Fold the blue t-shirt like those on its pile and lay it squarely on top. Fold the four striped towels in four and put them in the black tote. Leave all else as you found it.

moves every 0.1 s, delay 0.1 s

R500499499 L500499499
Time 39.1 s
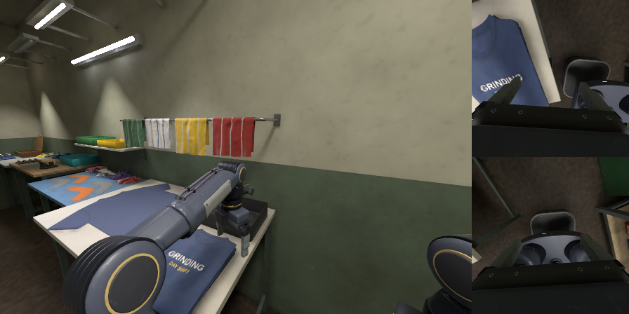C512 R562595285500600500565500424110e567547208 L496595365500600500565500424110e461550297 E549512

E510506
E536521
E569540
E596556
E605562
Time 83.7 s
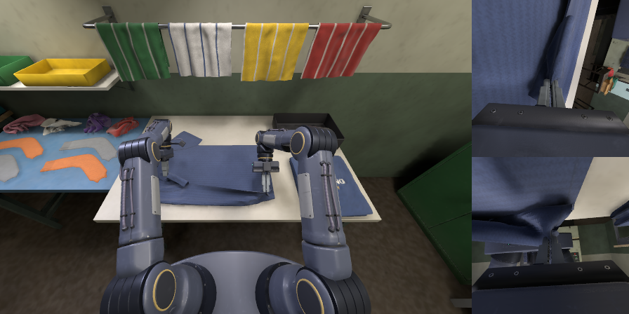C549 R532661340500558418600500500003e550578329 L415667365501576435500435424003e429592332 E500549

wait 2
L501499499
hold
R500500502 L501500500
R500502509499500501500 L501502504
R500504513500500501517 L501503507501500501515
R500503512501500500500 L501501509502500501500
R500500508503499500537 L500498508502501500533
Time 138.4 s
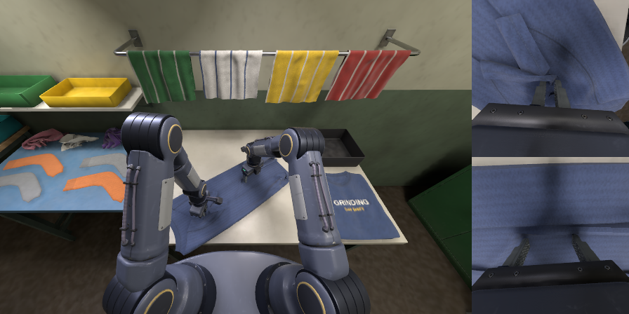C549 R520692381498600504581499558076e543576328 L461694330500600500475500403015e458558314 E500549

R501487507508513503500
R502491508509514502497
R502493510509514502500
R502494512509514503497
R503495513509514503500
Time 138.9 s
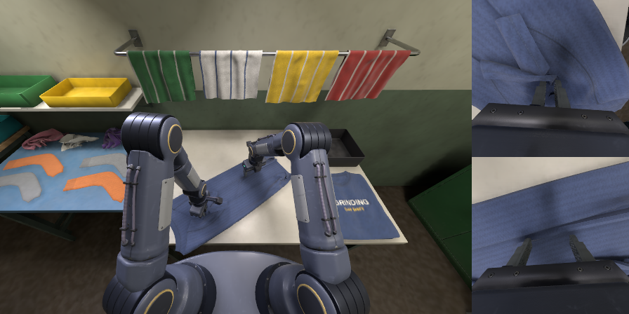C549 R521687387496598520593497536067e541571324 L461694330500600500475500403015e458558314 E500549

R503496513509514502497
R502496514509514502500
R503496515509514502497
R503497515509514502500
R503498515509514502497
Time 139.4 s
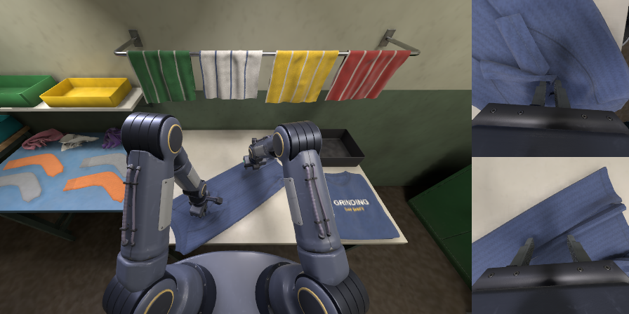C549 R523685395499593537600497509061e532571322 L461694330500600500475500403015e458558314 E500549

R503499514509514501500
R503500514509515501497
R502505514508515500500
R503511514507514499497
R502515509506510499500
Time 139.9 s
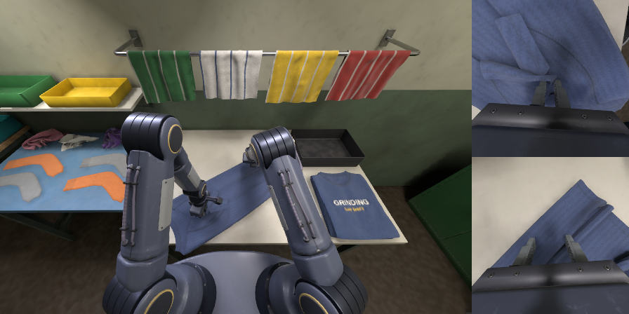C549 R524686403510586550598500481052e516579321 L461694330500600500475500403015e458558314 E500549

R501516504504507499497
R500514500
R501511499500501500497
R501506499
R500501499500500500497
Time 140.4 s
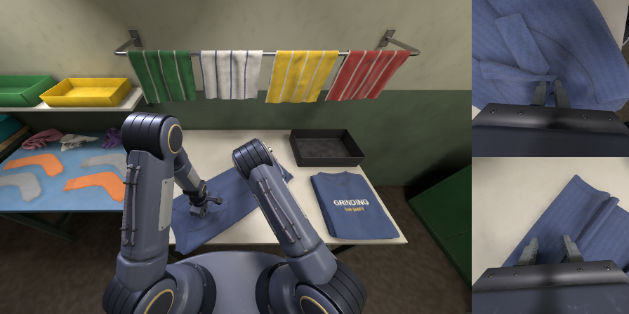C549 R525694405515584552596500472046e511586322 L461694330500600500475500403015e458558314 E500549

hold
R501500499500500500497
hold
R501500499500500500497
hold
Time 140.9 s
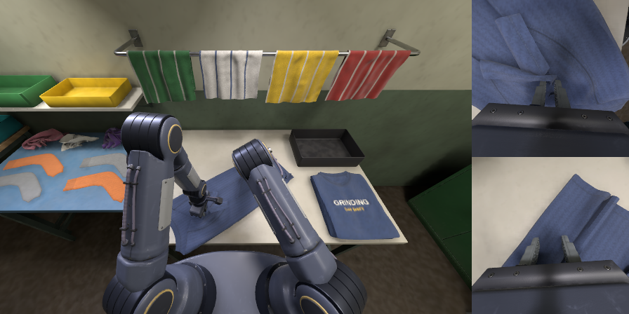C549 R525694405515584553596500473038e511586322 L461694330500600500475500403015e458558314 E500549

R500501499500500500497
hold
R501500499500500500497
hold
R501501500500500500497
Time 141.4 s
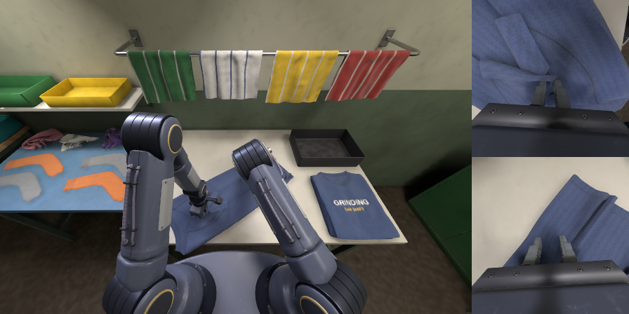C549 R525694405515584553596500473032e511586322 L461694330500600500475500403015e458558314 E500549

hold
R500500499500500500497
hold
R501501499500500500497
hold
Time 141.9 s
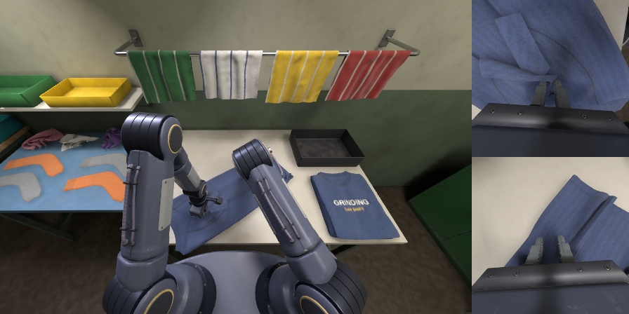C549 R525694405515584553596500473024e511586322 L461694330500600500475500403015e458558314 E500549

R501501499500500500497
hold
R500501499500500500497
hold
R501501499500500500497
